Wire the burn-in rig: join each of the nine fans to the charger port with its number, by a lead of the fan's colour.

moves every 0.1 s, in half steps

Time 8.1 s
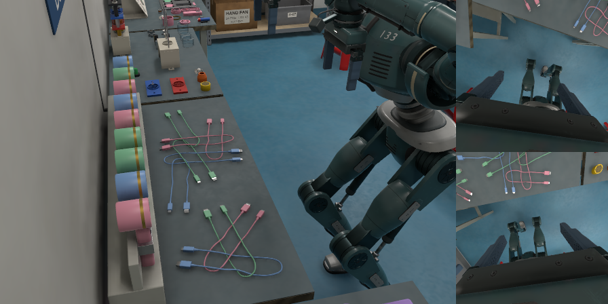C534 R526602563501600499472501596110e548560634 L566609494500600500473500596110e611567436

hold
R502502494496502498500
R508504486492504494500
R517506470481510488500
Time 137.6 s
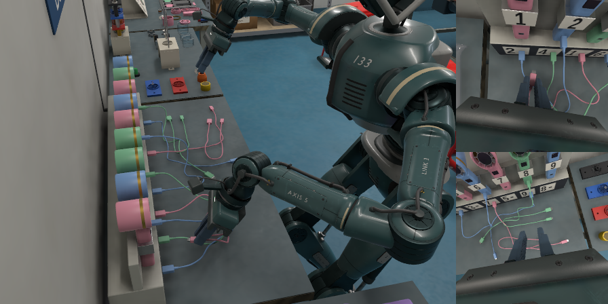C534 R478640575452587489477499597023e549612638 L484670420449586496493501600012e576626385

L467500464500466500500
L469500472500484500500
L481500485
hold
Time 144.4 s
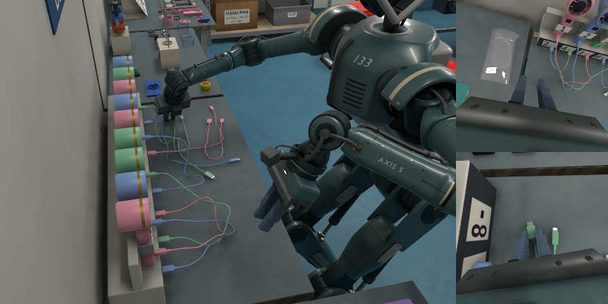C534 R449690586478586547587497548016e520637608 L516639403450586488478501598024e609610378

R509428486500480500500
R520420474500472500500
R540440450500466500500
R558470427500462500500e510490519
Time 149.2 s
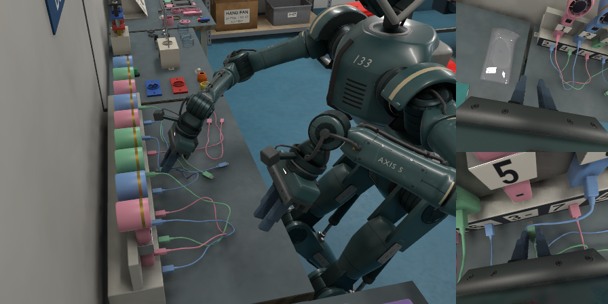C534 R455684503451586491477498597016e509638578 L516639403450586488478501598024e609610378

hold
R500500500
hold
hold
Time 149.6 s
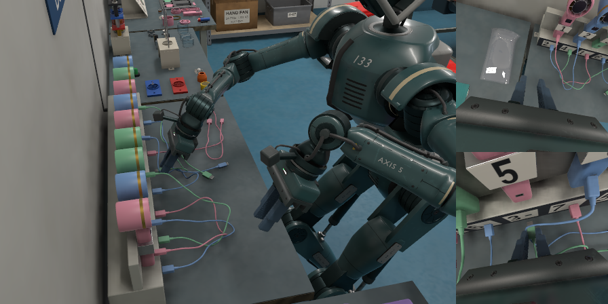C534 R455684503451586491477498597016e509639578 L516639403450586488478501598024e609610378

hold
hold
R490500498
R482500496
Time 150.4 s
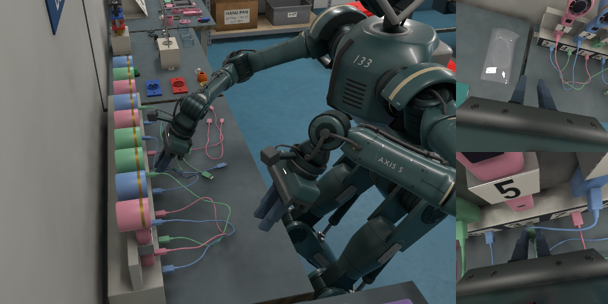C534 R451684502451586491477498597016e508638576 L516639403450586488478501598024e609610378

R477500495
R473500494
hold
hold
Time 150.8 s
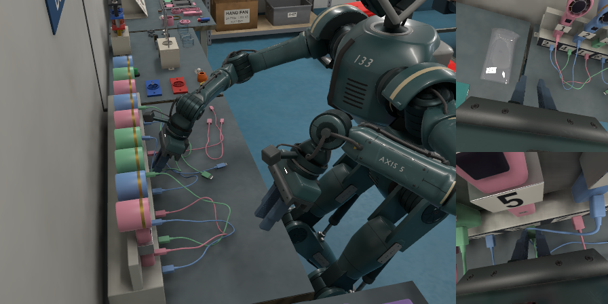C534 R449684502452587491477497597016e508637574 L517639403450586488478501598024e609610378

R494500501
R503500503e501496515
R506500501
hold
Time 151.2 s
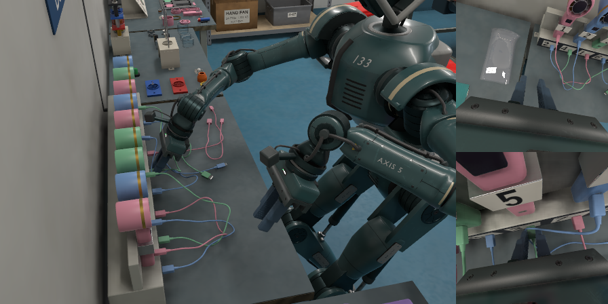C534 R449684502450586490477498597016e508637576 L516639403450586488478501598024e609610378

hold
R504500501500500498512
hold
R504498501500500500500
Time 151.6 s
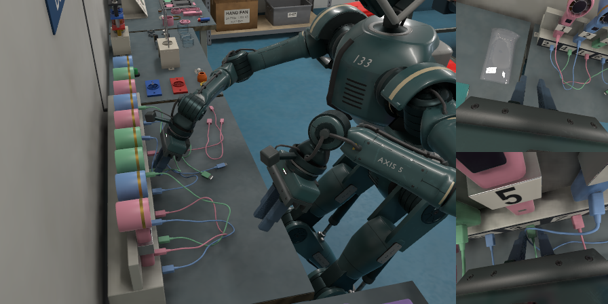C534 R450684502451586490477498597028e508637576 L516639403450586488478501598024e609610378

hold
R502500500500498500500
R504492501500490500500
R508482500500480500500
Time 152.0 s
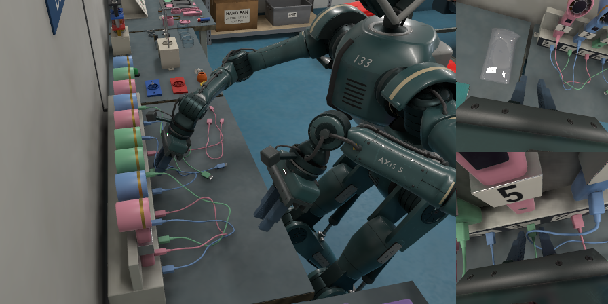C534 R450683502451586489474498597028e508637577 L516639403450586488478501598024e609610378

R516468502500466500500
R522460503500456500500
R524454503500448500500
R526452502500444500500
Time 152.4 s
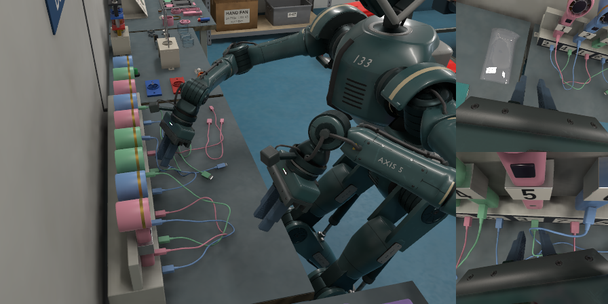C534 R454676502457587475447498585028e508634585 L516639403450586488478501598024e609610378

R529452500500442500500
R531454501500442500500
R533462501500442500500
R534474502500442498507
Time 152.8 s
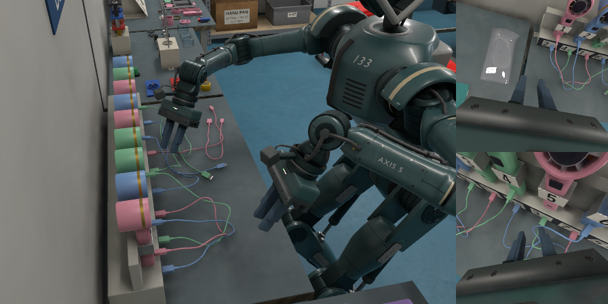C534 R461667503471587459418499557028e509629592 L516639403450586488478501598024e609610378

R534490502500444498500
R534502504500444500500
R534514504500442500500
R534520504500442500500
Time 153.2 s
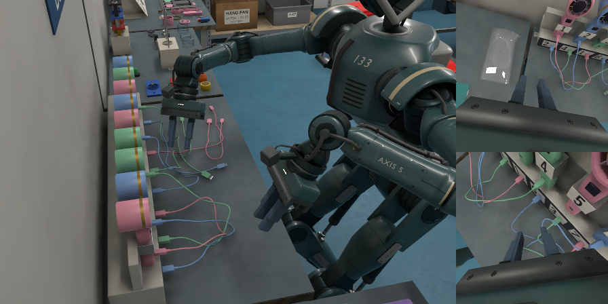C534 R468666503491587451402501519035e510630595 L516639403450586488478501598024e609610378

R534524504500442500500e501508496
R536528504500442500500e498506491
R534530504500442500500
R534530504500444500500
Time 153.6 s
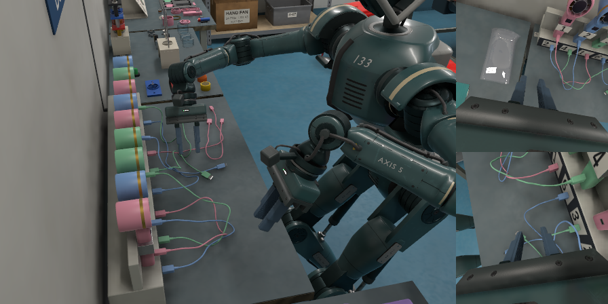C534 R475671504513586451403502477035e510631593 L516639403450586488478501598024e609610378

R538538503500446500500
R542546505502452500500
R536542504502462500500
R524528503500474500500
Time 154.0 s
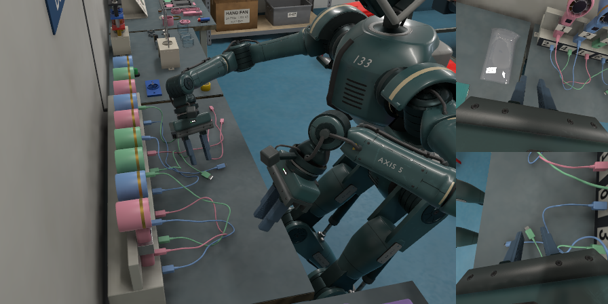C534 R483679505529586458416502446035e510635590 L516639403450586488478501598024e609610378

R514514501500486500500
hold
R500500500
hold
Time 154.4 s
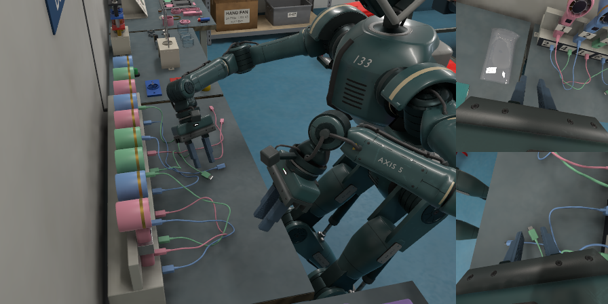C534 R485681505532586460420502441035e510636589 L516639403450586488478501598024e609610378

hold
R500500500
hold
hold
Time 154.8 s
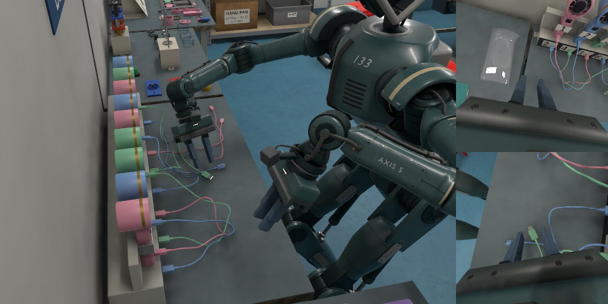C534 R485681505532586460419502441035e510636589 L516639403450586488478501598024e609610378

hold
hold
hold
hold
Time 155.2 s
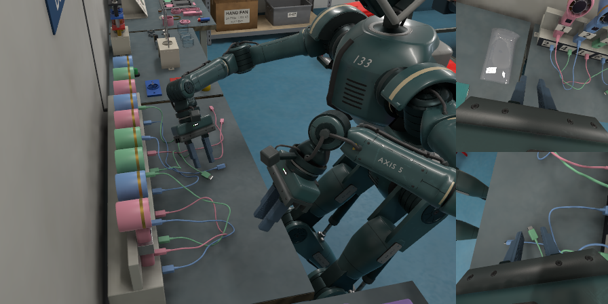C534 R485681505532586460419502441035e510636589 L516639403450586488478501598024e609610378

hold
hold
hold
hold
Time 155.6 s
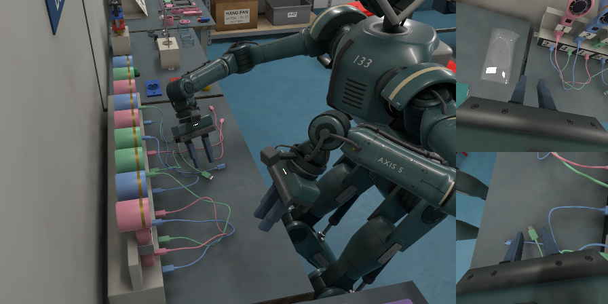C534 R485681505532586460419502441035e510636589 L516639403450586488478501598024e609610378

hold
hold
hold
hold
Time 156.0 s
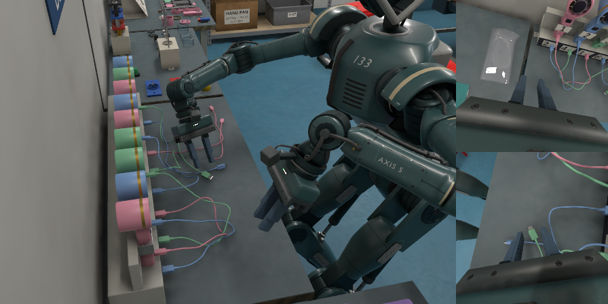C534 R485681505532586460419502441035e510636589 L516639403450586488478501598024e609610378

hold
hold
hold
hold
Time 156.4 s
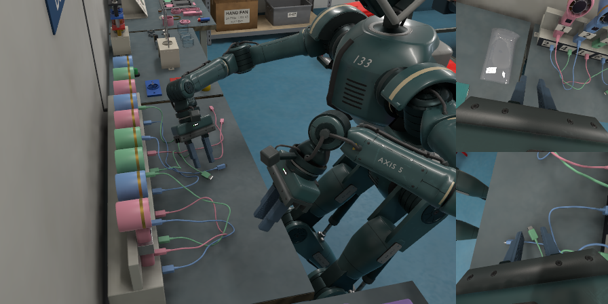C534 R485681505532586460419502441035e510636589 L516639403450586488478501598024e609610378

hold
hold
hold
hold
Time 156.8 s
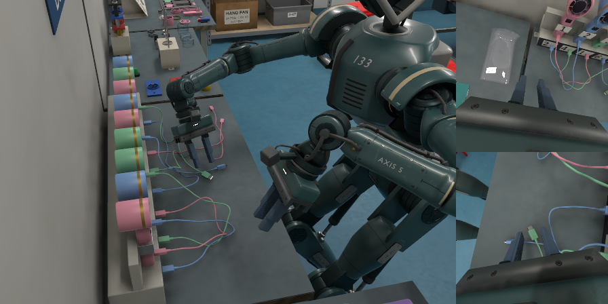C534 R485681505532586460419502441035e510636589 L516639403450586488478501598024e609610378

hold
hold
hold
hold
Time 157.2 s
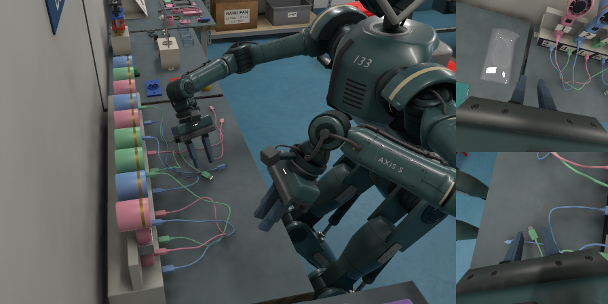C534 R485681505532586460419502441035e510636589 L516639403450586488478501598024e609610378

hold
hold
hold
hold
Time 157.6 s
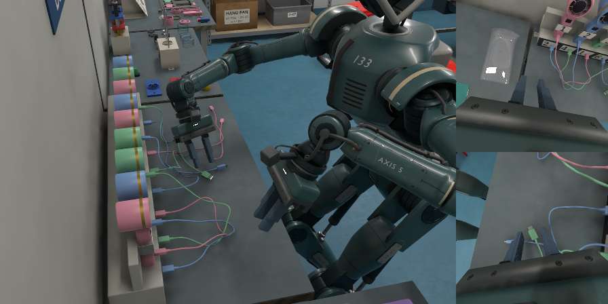C534 R485681505532586460419502441035e510636589 L516639403450586488478501598024e609610378

hold
hold
hold
hold
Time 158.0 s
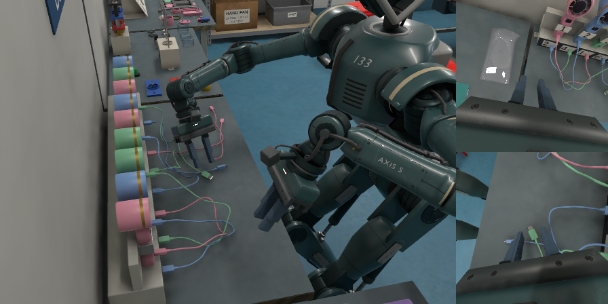C534 R485681505532586460419502441035e510636589 L516639403450586488478501598024e609610378

hold
hold
hold
hold
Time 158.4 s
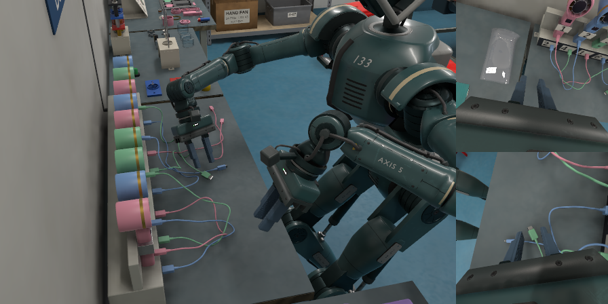C534 R485681505532586460419502441035e510636589 L516639403450586488478501598024e609610378

hold
hold
hold
hold
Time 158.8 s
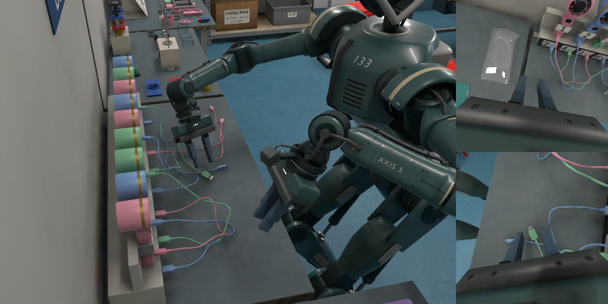C534 R485681505532586460419502441035e510636589 L516639403450586488478501598024e609610378

R500502500500498498497
R500510500506494493500
R500520498511492486500
R500528498517488481500
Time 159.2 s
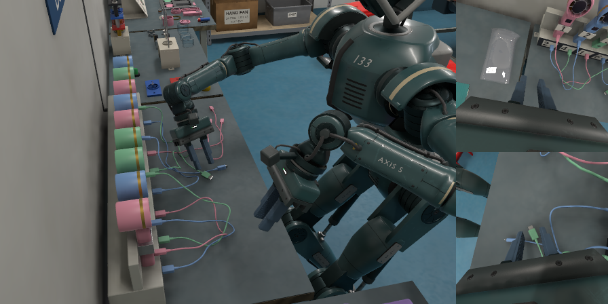C534 R485683505537586464422508438032e509636585 L516639403450586488478501598024e609610378

R502530500517488481500
R502532500511492488500
R503530503
R503522503
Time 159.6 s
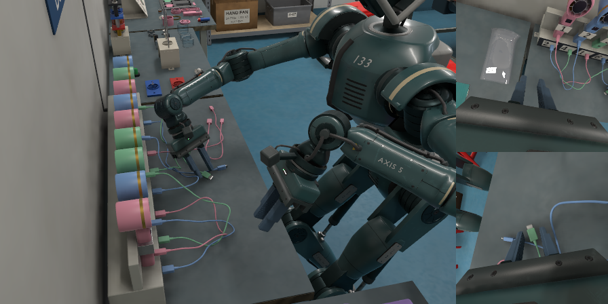C534 R485689505547584473427520435032e508637577 L516639403450586488478501598024e609610378

hold
hold
R500504500500500498497
hold
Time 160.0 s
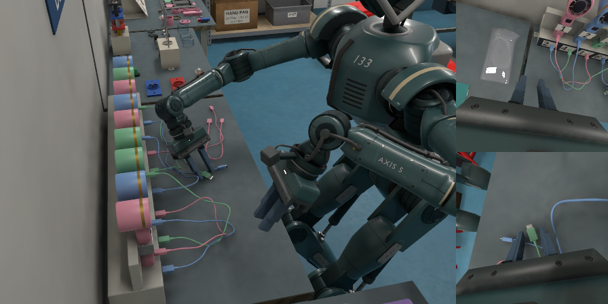C534 R485690505547584473427520435029e508638577 L516639403450586488478501598024e609610378

R500502500500500500497
hold
R502502500500500500497
hold
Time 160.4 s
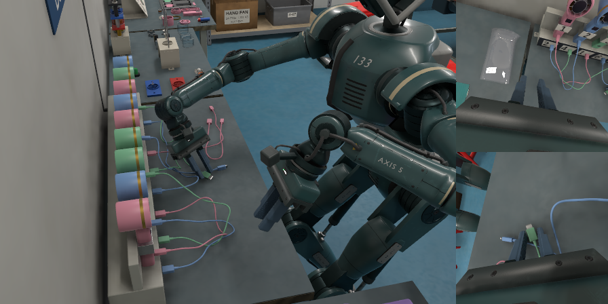C534 R485690505547584473427520435023e508638577 L516639403450586488478501598024e609610378

R500502500500500500497
hold
R500502500500500500497
hold
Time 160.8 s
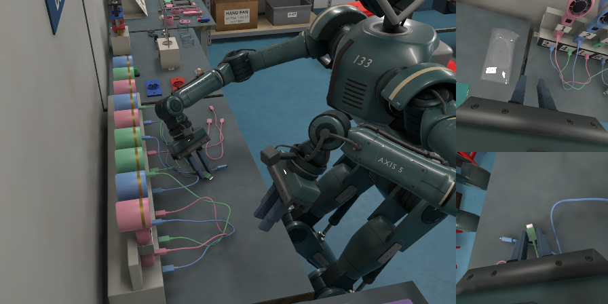C534 R485690505547584473427520435017e508638577 L516639403450586488478501598024e609610378

R502502500500500500497
R502504500497500503500
R502506500494500507500
R502508500489500512500
